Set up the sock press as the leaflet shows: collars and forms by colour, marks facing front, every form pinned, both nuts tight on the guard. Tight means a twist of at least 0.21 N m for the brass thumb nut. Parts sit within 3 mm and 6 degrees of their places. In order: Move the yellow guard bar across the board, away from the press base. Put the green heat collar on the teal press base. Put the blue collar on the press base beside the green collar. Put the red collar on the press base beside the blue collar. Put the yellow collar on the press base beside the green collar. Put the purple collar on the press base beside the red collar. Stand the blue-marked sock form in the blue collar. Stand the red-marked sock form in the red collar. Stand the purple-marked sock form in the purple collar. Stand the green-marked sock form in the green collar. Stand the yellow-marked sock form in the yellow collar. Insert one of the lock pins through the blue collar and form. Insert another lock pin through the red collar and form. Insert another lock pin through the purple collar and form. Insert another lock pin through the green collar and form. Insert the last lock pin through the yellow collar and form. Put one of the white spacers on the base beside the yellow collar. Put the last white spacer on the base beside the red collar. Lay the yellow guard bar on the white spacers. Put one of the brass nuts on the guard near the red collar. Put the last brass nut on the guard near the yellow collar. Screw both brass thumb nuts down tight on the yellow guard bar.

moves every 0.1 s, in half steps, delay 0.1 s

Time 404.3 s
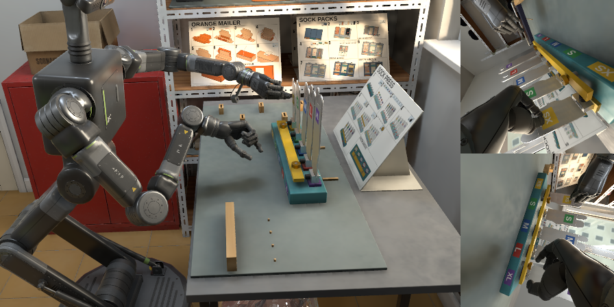C529 R516671563567550445564500577025t515519624i515575625m506544574r490541565l479540559e439683511 L549655638596526502498500600000t515461625i517448626m507456574r490460566l478461559e437637702

R448502501 Lt500495498i500503499
R476500498 Lt500495499i499501500l500500498
Lt500494498i500503499l500500499
Lm500500499r500499499l500500499
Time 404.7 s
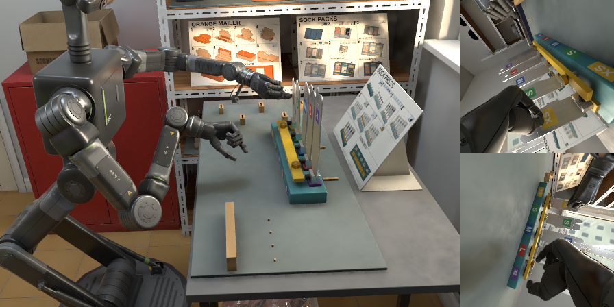C529 R504672564566550444564500577025t515519624i515575625m506544574r490540566l478539560e434686511 L550655638596526502497500600000t514460625i517449626m507456571r490460563l479461557e437637701

Lt501494498m500500498r500499498l500499499
L503498497l500499499
L513498499m500500498l500500499
L518496499r500500499
L516496499t501495499i501503499
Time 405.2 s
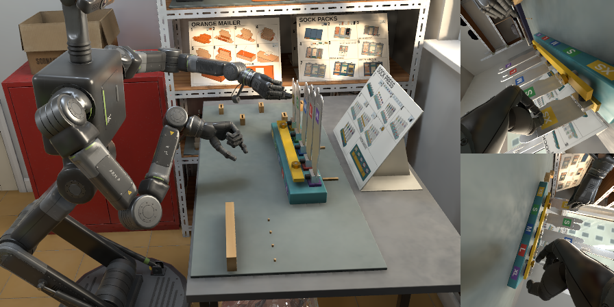C529 R504671564566550444564500577025t515519624i515575625m506544574r490540566l478539560e434686511 L551655638596526502498500600000t514460624i517449625m507456569r490459561l478460556e438637701

L509496497
Lt501495498
Lt500498499i500499500m500500501r500500501
Lm500500503r500500502l501500502
Lt500497499i500500499r500500503
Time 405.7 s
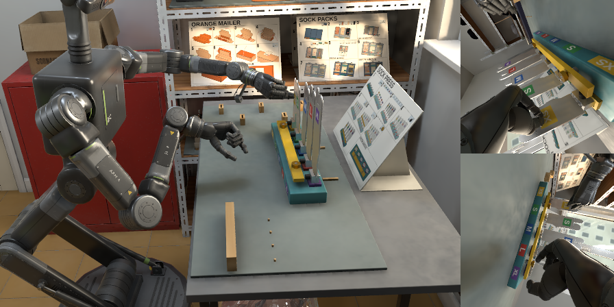C529 R505672564566550444564500577025t515519624i515575625m506544574r490540566l478539560e435686511 L553655639596526502498500600000t515461624i518450625m507456568r490459561l478460555e440638700

Li500499500m500500503
Li500499500l500500501
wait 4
Lt500497499
hold
L497496497
hold
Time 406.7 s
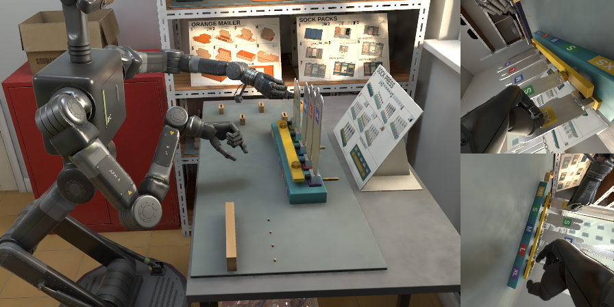C529 R505672564566550444564500577025t515519624i515575625m506544574r490540566l478539560e434686511 L553655639596526502497500600000t514462625i518451625m507456572r490459564l479460558e440638700

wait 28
Li500498500
hold
hold
hold
hold
Lt500497498
hold
Lt500496499i500499500m500500499
Lt500495498i500500499m500500498r500500499l500500499
Lm500500497r500500498l500500498
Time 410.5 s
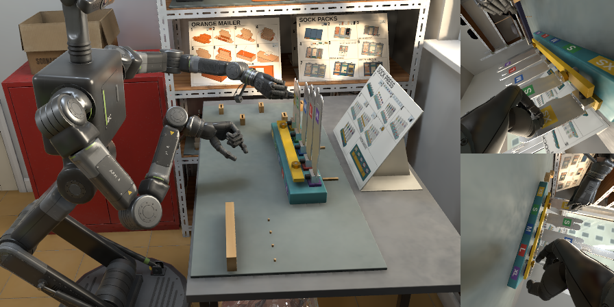C529 R505672564566550444564500577025t515519624i515575625m506544574r490540566l478539560e434686511 L553655639596526502497500600000t514462624i518451625m507456572r490459564l479460558e440638700

Lr500500497
Lm500500498
L497498497t501495499l501500499
hold
L494498497i500499500
hold
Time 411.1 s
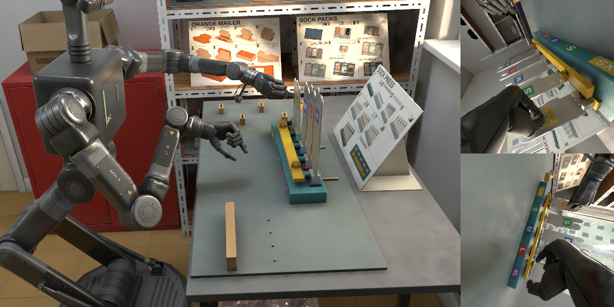C529 R505672564566550444564500577025t515519624i515575625m506544574r490540566l478539560e434686511 L553655638596526502498500600000t514462624i518451625m507456568r490459561l479460555e440638700

L494496497
Lt500496498
L494496497
L489498497i500498500
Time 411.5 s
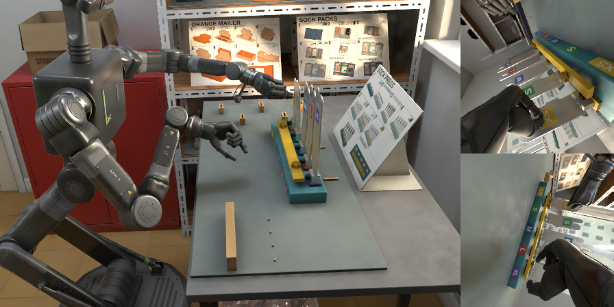C529 R504672564566550444564500577025t515519624i515575625m506544574r490540566l478539560e435686511 L552655638596526502497500600000t514462624i518451625m507456568r490459561l479460555e439638700

L476498498
L462496495
L449496496
L452496494
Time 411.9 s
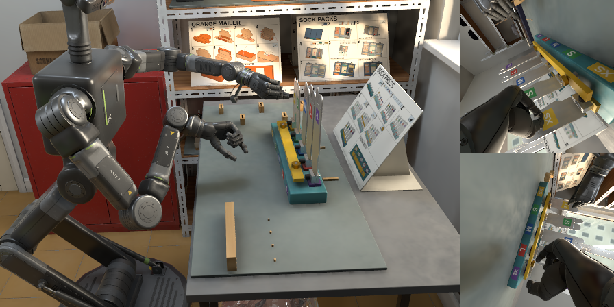C529 R505672564566550444564500577025t515519624i515575625m506544574r490540566l478539560e435686511 L548655638596526502497500600000t514462623i518451625m507456568r490459561l479460555e437637702

Li500498500
L490496496
hold
hold
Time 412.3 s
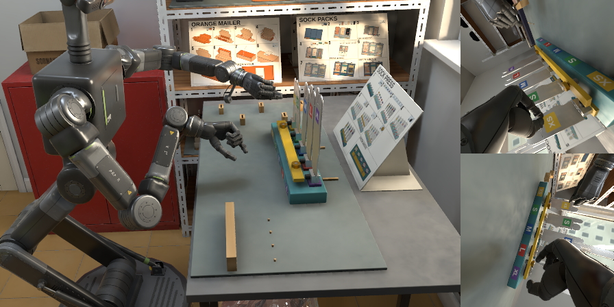C529 R504671564566550444564500577025t515519624i515575625m506544574r490540566l478539560e434686511 L543655638596526502497500600000t514462623i518451625m507456568r490459561l479460555e433636704

hold
L496488467500500508500
L494478436500500520500e537514478
L493464401500500531500
